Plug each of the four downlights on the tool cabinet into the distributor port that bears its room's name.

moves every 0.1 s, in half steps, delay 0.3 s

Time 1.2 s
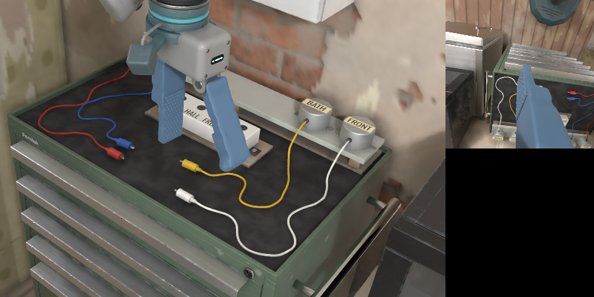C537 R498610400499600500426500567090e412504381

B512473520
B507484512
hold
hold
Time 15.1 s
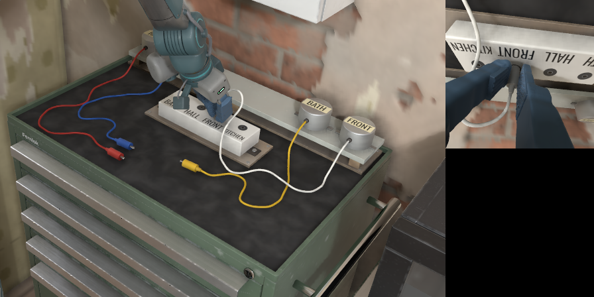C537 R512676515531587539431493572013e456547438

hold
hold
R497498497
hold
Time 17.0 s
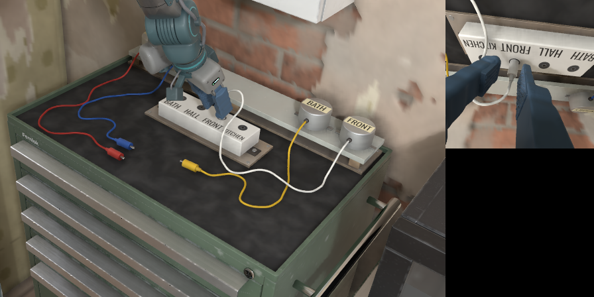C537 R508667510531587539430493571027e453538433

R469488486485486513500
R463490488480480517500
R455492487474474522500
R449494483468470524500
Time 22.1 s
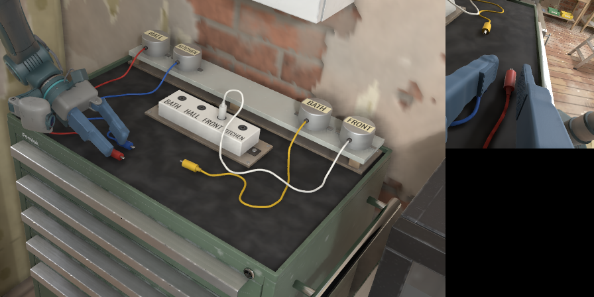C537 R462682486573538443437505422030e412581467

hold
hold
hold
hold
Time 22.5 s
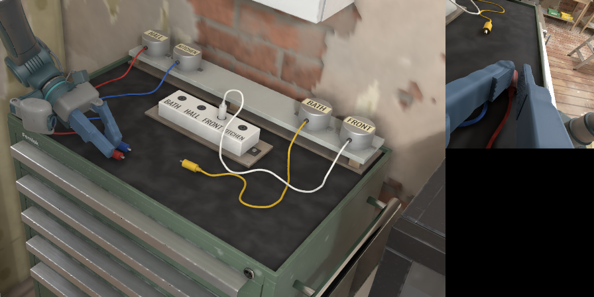C537 R462683486573538443437503422009e413582467

R497504492498500504510
R498494492
R497484493
R499474494
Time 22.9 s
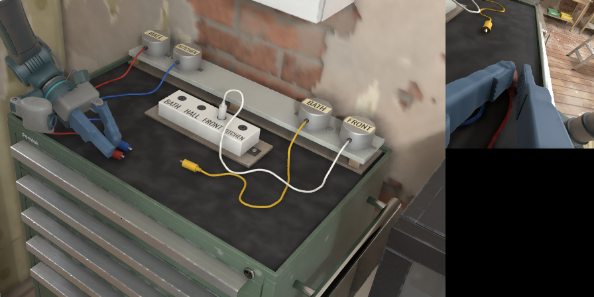C537 R462683486572538443437501422008e413582467

R501474496
R501480496501500501537
R500488497
R500494497500500500500
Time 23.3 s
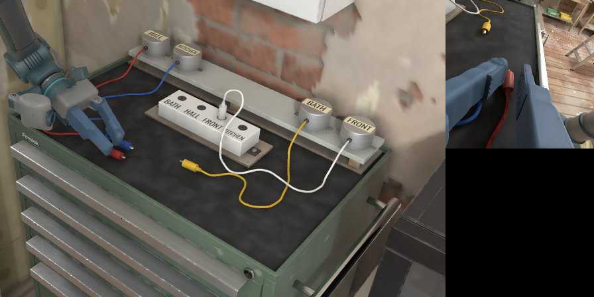C537 R462681485572539442437500422018e412578467

hold
R500498497
hold
hold
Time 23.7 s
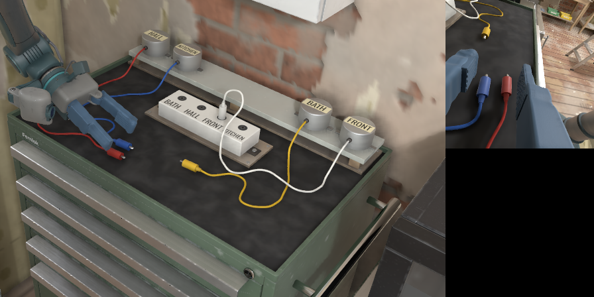C537 R462678485572539442437500422055e413576466

R500498497500500500465
hold
hold
hold
hold
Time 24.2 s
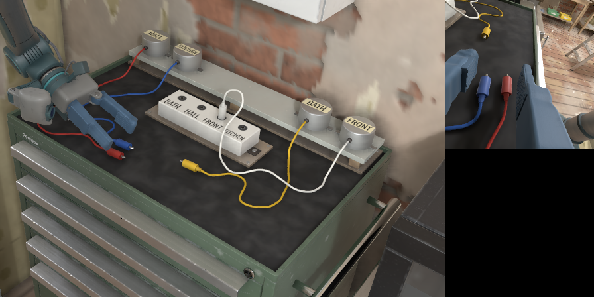C537 R462678485572539442437500422054e413576466

hold
R500498497500498500500
R500500497500494500500
R502504499500486500500
R503508500500478500500
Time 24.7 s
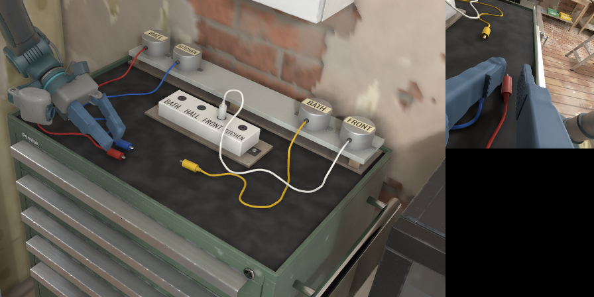C537 R462678485572539442437500422020e413576466

R503514498500478500500
R502520496500486500500
R501524497
R502520499
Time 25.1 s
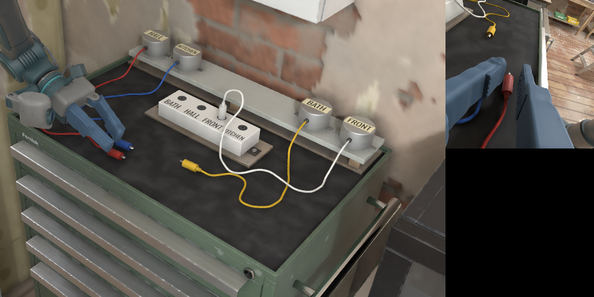C537 R462680485577539449445500416020e411575466

R502512499
R501504497
R500502496503498501500
hold
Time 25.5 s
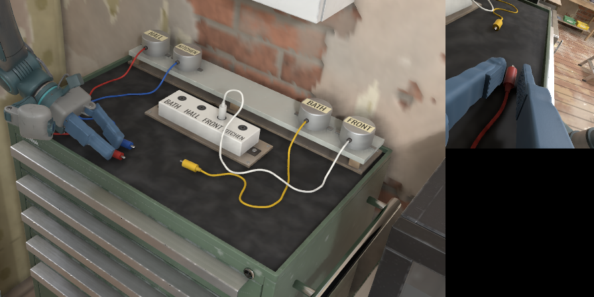C537 R462684486580538454450499413020e410578467

hold
hold
R500502497498502501479
hold
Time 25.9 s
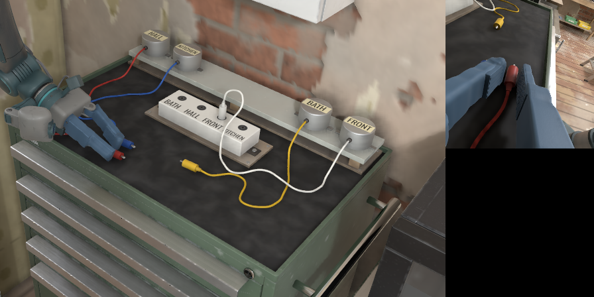C537 R462685486580539455451500413020e410578467

R500502496501500502500
R500502496
hold
hold
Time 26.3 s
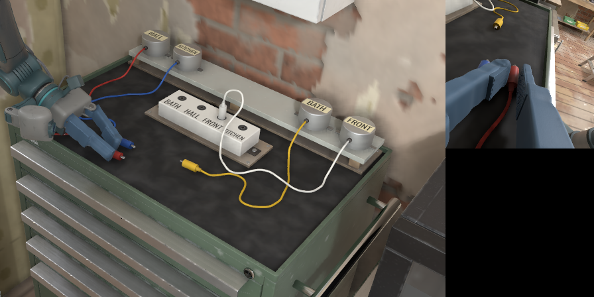C537 R462685486580538454450499413014e410578467

R499494496
R501484497501502502500
R504466500503508505500
R508454502506518510500
R513452506514530517500
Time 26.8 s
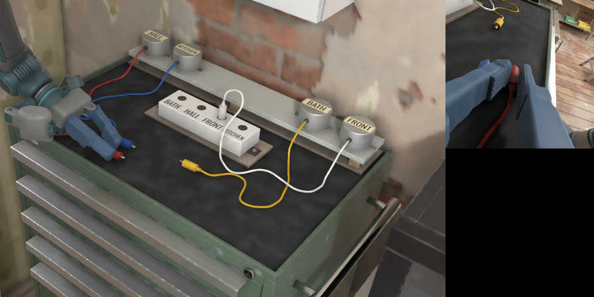C537 R462684486580539455451500413013e410577466

R517458510519540523500
R520468515524548527500
R521474516527550526500
R519476518529550524500
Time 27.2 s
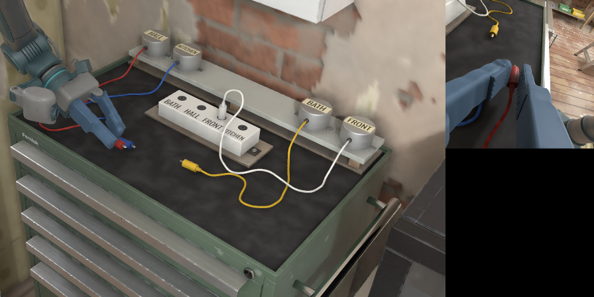C537 R464677487571547448441500420013e414570464

R519476517531550522500
R520476520533552519500
R522478523534552516500
R522478525537550511500
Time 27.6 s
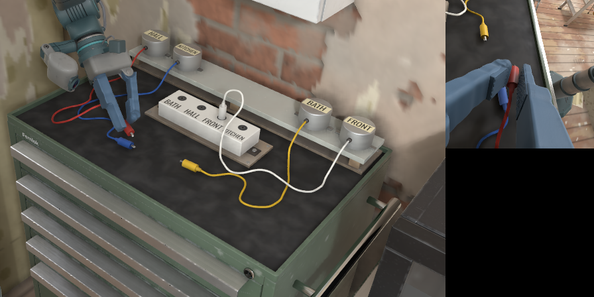C537 R468672491540568439416499445013e427564460

R524478524539550508500
R527478526540548507500
R531480530542548503500
R535482533542548500500
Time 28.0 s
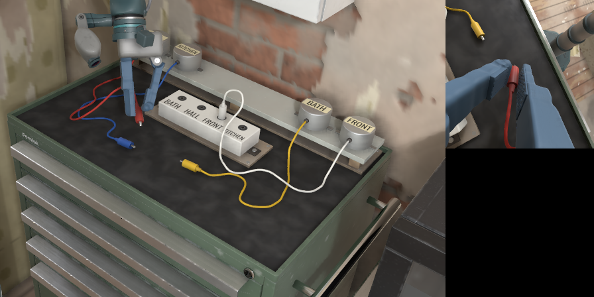C537 R472667496509585449402498480013e439559454

R540484536544546496500
R544488541543544492500
R548492543544544486500
R553494545545542482500
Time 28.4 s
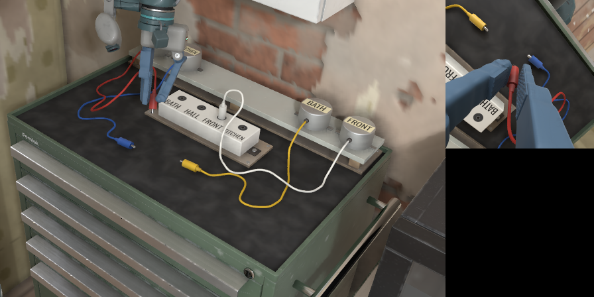C537 R478664503493597475401497515013e447550446

R556498544544538481500
R556504542541534478500
R551514540536530479500
R537522531527524482500
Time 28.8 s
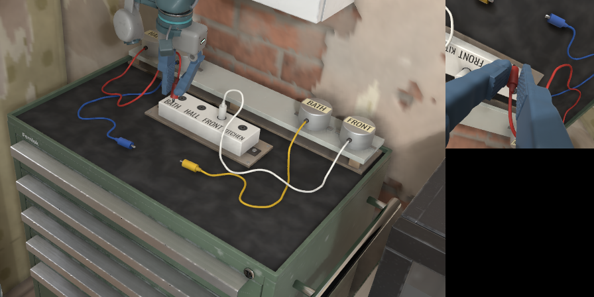C537 R489662512499600508410495544013e450543439

R523530521518516487500
R509528508
R501520502
R499508498
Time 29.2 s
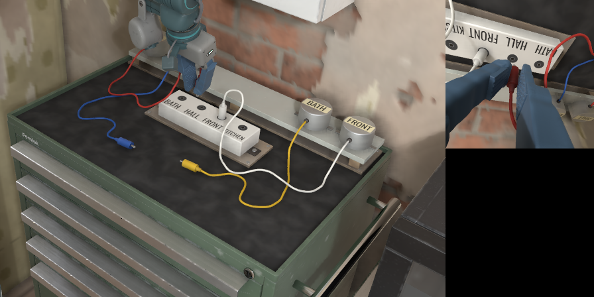C537 R499665521516594531422493562013e451543438

hold
R497498497
hold
hold
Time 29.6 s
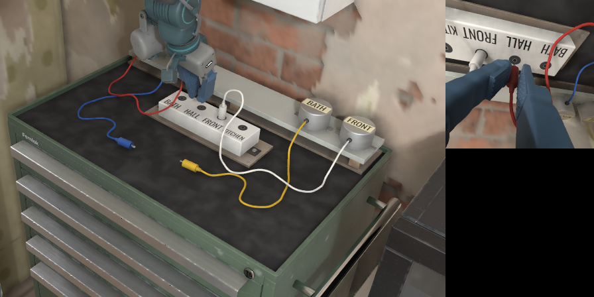C537 R501670522520592534423493564013e452545440

hold
hold
R497498497
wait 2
R499496498
hold
R500500500
R500506500
R502512499
R502514499
